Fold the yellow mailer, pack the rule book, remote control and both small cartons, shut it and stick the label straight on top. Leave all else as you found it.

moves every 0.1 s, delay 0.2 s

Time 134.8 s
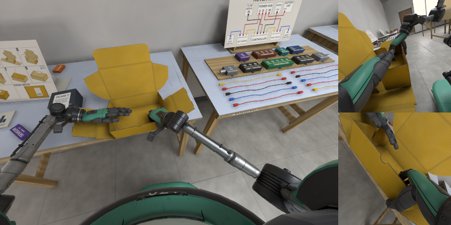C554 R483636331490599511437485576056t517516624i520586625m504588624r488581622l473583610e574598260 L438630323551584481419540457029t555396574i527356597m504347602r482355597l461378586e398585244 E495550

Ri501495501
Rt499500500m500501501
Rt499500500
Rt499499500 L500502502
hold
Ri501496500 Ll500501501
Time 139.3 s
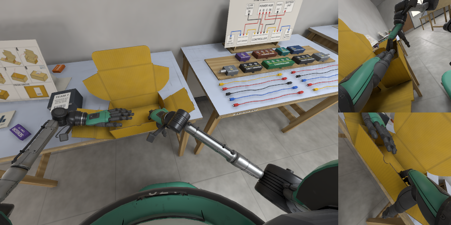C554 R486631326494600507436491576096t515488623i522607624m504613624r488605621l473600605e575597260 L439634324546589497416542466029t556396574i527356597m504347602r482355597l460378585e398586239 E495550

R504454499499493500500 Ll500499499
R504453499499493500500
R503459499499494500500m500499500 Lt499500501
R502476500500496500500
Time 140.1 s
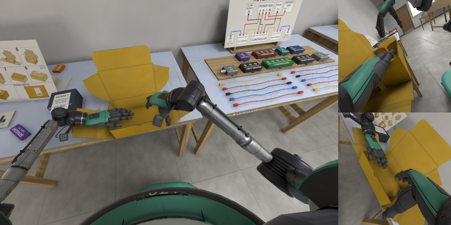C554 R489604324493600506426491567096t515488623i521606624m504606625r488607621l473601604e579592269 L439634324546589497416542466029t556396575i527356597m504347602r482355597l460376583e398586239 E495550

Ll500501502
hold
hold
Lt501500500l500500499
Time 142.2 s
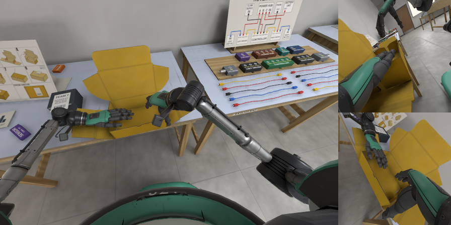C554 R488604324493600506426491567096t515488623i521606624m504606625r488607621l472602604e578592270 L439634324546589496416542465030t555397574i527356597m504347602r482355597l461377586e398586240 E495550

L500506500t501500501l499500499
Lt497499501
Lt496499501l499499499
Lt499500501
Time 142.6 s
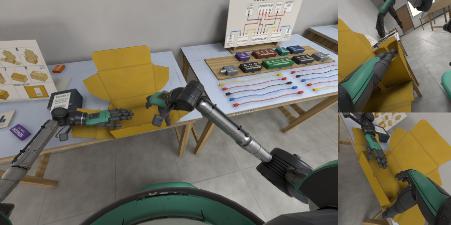C554 R488604324493600506426491567096t515488623i521606624m504606625r488607621l472602604e578592269 L439634324546589496416542465030t558397574i527356597m504347602r482355597l461378586e398586239 E495550

Lt499500501l500500501
hold
Lt498500500
Ll501502502
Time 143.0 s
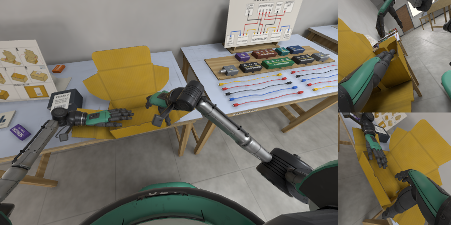C554 R488604324493600506426491567096t515488623i521606624m504606625r488607621l472602603e578592269 L439634324546589496416542466030t556396575i527356597m504347602r482355597l460377585e398586239 E495550

Ll501503503
Lt499500500l501501501
Ll500499498
Lt500500501l500498497
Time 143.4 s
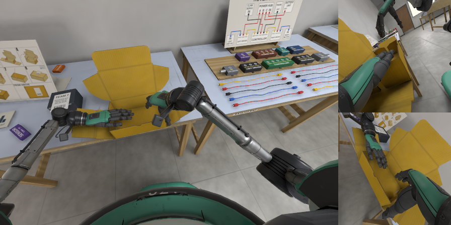C554 R488604324493600506426491567096t515488623i521606624m504606625r488607621l472602603e578592269 L439634324546589496416542465029t553396574i527356597m504347602r482355597l461379588e398586239 E495550

Lt501500501l499497496
Lt500500501l499498498
Lt502501500
Lt502501500
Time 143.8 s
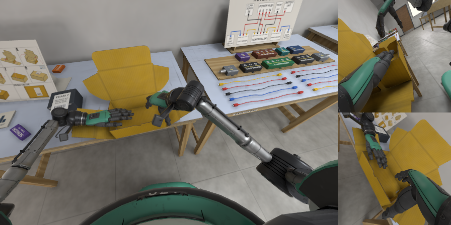C554 R488604324493600506426491567096t515488623i521606624m504606625r488607621l472603603e578592270 L439634324546589496416542466029t554395574i527356597m504347602r482355597l461377585e398586239 E495550

Lt503501500
hold
hold
Lt501501501
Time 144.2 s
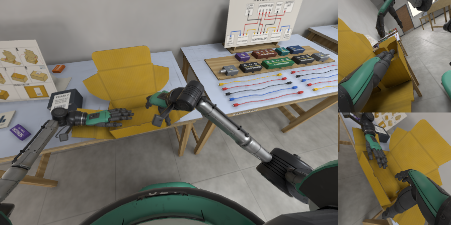C554 R488604324493600506426491567096t515488623i521606624m504606625r488607621l472603603e578592269 L439634324546589496416542466029t556396574i527356597m504347602r482355597l460376584e398586239 E495550

hold
hold
Ll500501501
hold
Lt499500501
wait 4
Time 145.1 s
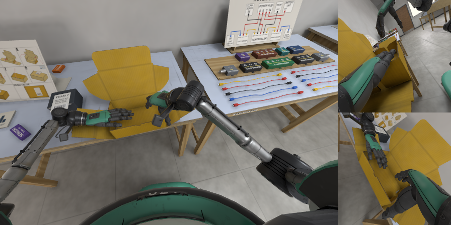C554 R488604324493600506426491567096t515488623i521606624m504606625r488607621l472603603e578592269 L439634324546589496416542465030t557397575i527356597m504347602r482355597l460377585e398586239 E495550

hold
L501505498496500499500
L501505497495500498500
L501506496495500498500t499500500l501500500
L502506497
L501506498496500499500t499500500l500499500
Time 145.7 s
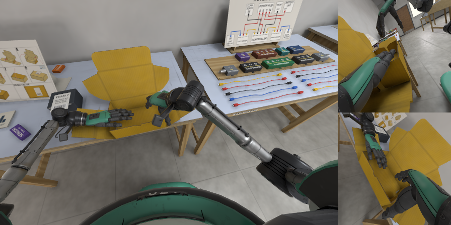C554 R488604324493600506426491567096t515488623i521606624m504606625r488607621l472603603e578592269 L439634323547588494417542464030t556397575i527356597m504347602r482355597l460377585e398586239 E495550

L501506498
Lt499500500
Lt498500500l500501501
hold
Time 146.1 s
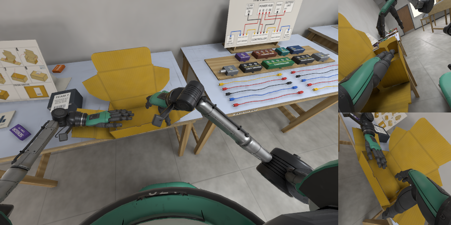C554 R488604324493600506426491567096t515488623i521606624m504606625r488607621l472603603e578592269 L439634322547588493417542463029t555396574i527356597m504347602r482355597l460377585e398586239 E495550

Lt500500501l500501501
Ll500499499
Lt502501501
Ll499499498
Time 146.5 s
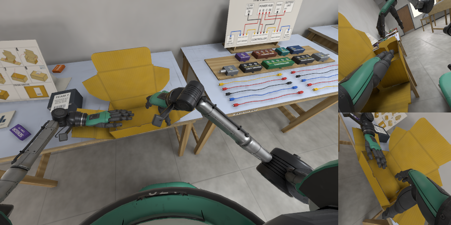C554 R488604324493600506426491567096t515488623i521606624m504606625r488607621l472603603e578592269 L439634322547588493417542463029t554396574i527356597m504347602r482355597l460378586e398586239 E495550

hold
Lt500500501l499499498
Ll500501500
Lt500500501
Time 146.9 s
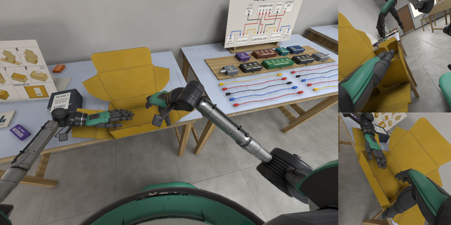C554 R488604324493600506426491567096t515488623i521606624m504606625r488607621l472603603e578592269 L439634322548588493417542463029t555396574i527356597m504347602r482355597l460376584e398586239 E495550

Lt501501501
Lt502501501l500498499
hold
Ll501500501
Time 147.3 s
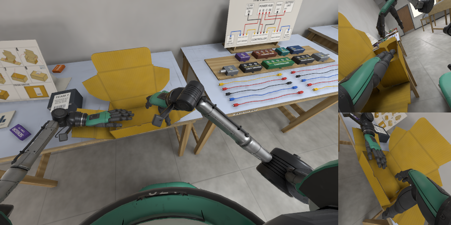C554 R488604324493600506426491567096t515488623i521606624m504606625r488607621l472603603e578592269 L439634322548588493417542463030t556396575i527356597m504347602r482355597l460377584e398586239 E495550

Lt499500500l501502503
hold
Lt499500500l500502502
Lt499500501l501503503
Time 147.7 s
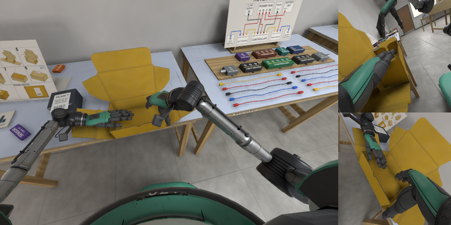C554 R488604324493600506426491567096t515488623i521606624m504606625r488607621l472603603e578592269 L439634322548588493417542463030t556396574i527356597m504347602r482355597l460377585e398586239 E495550

Lt499500501l500502502
Lt498500501l500500499
Lt499500501
Ll499498497
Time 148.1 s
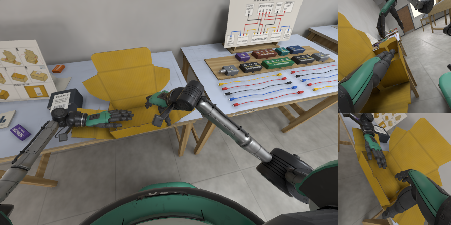C554 R488604324493600506426491567096t515488623i521606624m504606625r488607621l472603603e578592269 L439634322548588493417542463029t556396574i527356597m504347602r482355597l461380588e398586239 E495550

Ll499498497
hold
Ll500498498
Ll500498498
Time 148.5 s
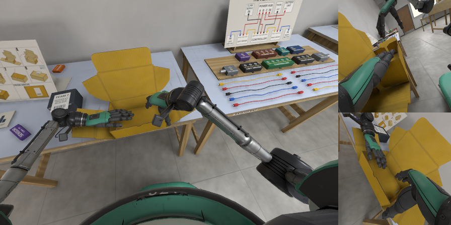C554 R488604324493600506426491567096t515488623i521606624m504606625r488607621l472603603e578592269 L439634322548588493417542463029t556396574i527356597m504347602r482355597l460378585e398586239 E495550

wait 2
Ll500501501
hold
R505500505500498500500 Ll500501502
R525500517500488501500 Ll500501502
R546500530500477503500 Ll500502502
R558499538500472504500 Lt499500500l500502502
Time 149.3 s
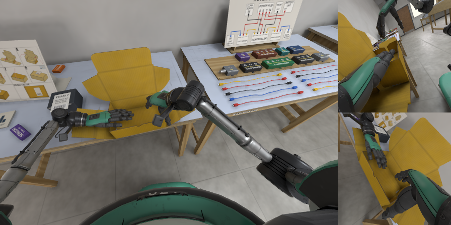C554 R489604324493600506425491566096t515488623i521606624m504606625r488607621l472603603e579592270 L439634322548588493417542463029t556396574i527356597m504347602r482355597l460376584e398586239 E495550

R560498539501472505500
R559497539501472505500 Ll501501502
R558498538501473505500
R558499538501473505500 Ll500499500
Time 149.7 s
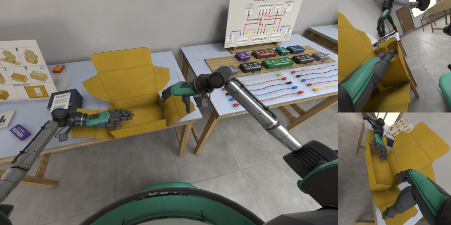C554 R509604338487599503407487535096t515488623i521606624m504606625r488607621l472603603e594582272 L439634322547588493417542463029t554396574i527356597m504347602r482355597l460379586e398586239 E495550

R556504535501474505500 Lt500500501
R552514530500477505500 Lt499500501l499498498
R547525524499481506500 Lt500501501
R532535515498487506500
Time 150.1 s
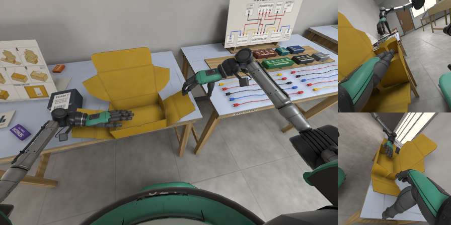C554 R534604353479598499402479498096t515488623i521606624m504606625r488607621l472603603e595574281 L439634322548588493417542463029t555396574i527356597m504347602r482355597l460378586e398586239 E495550

R513541508498491506500
R493537501499494504500 Lt499500500
R480526497499496502500 Lt500500501
R473508495500498499500
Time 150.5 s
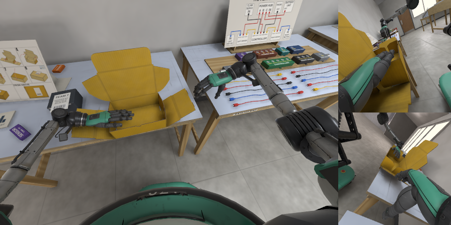C554 R547616360469595492408468479096t515488623i521606624m504606625r488607621l472603603e585570291 L439634322547588493417542463029t554396574i527356597m504347602r482355597l460377585e398586239 E495550

R468491493501500496500 Ll500500499
R467477492502500493500 Lt501501500
R469470492502500491500
R467470492503500489500m500501500
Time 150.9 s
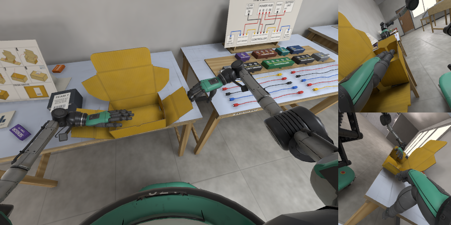C554 R537621357469595491408468475096t515488623i521606624m504606625r488607621l472603603e581573291 L439634322548588493417542463029t555396575i527356597m504347602r482355597l460377585e398586239 E495550

R463474492503500488500 Lt500500501l500498497
R459478491503500488500 Lt501501501l500498496
R457483490503500489500 Ll500498496
R459490490503500491500 Ll500498495
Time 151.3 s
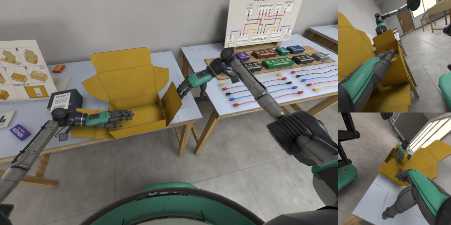C554 R524609354484599495405484474096t515488623i521606624m504606626r488607621l472603603e582574290 L439634322548588492417542463030t556396574i527356597m504347602r482355597l460379587e398586239 E495550

R462495491502500493500 Lt500500501l499497494
R464500492501500496500 Ll499497494
R466504493500500498500 Ll499496493
R471510494 Ll500499498
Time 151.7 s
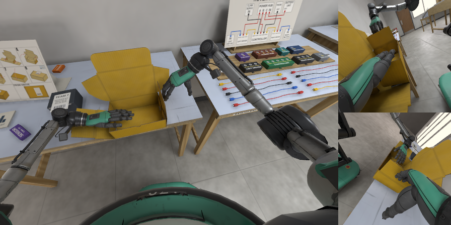C554 R508604349498600499403498474096t515488623i521606624m504606626r488607621l472603603e576573293 L439634322548588492417542463030t556397574i527356597m504347602r482355597l460377584e398586239 E495550

R477516495m500502499 Lt500501500l500501501
R484521496 Ll500502503
R489522497m499506499 Lt500500501l500501503
R494516498 Lt502501501l500501502
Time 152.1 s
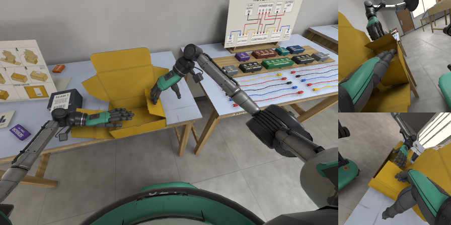C554 R496607347500600499403500474096t515488623i521605624m504602626r488607621l472603603e570574294 L439634322548588492417542463029t556396574i527356597m504347602r482355597l460375579e398586239 E495550

R498508500m500505499 Ll500501502
Rm500503500 Lt498500501
Ll500501502
hold
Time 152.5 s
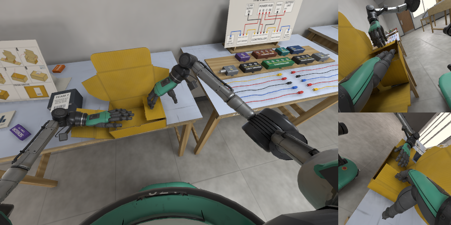C554 R493613345500600499403500474096t515488623i521606624m504607625r488607621l472603603e568577293 L439634322548588492417542463030t557397574i527356597m504347602r482355597l460376583e398586239 E495550

Lt498499501
Rm500500501 Lt497499501
Rm500499500 Lt498500501l501501501
Lt499500500
Rm500498500 Lt501501500l500501501
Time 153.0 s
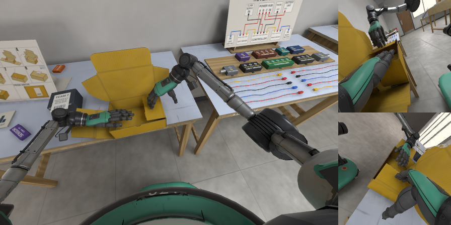C554 R493613346500600499403500474096t515488623i521606624m504609625r488607621l472603603e568577293 L439634322548588492417542463029t554396575i527356597m504347602r482355597l460377585e398586239 E495550

Ll500501502
Rm500497501 Lt500500501
Ll500500501
Lt500500501l500499499
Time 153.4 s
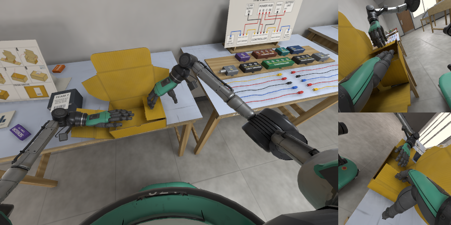C554 R493613346500600499403500474096t515488623i521606624m504609625r488607621l472603603e568577293 L439634322548588492417542463029t553396574i527356597m504347602r482355597l460378586e398586239 E495550

Rm501497501 Lt501501500l500501500
Ll500499499
Lt502501500l499498497
Lt501501501l499497496
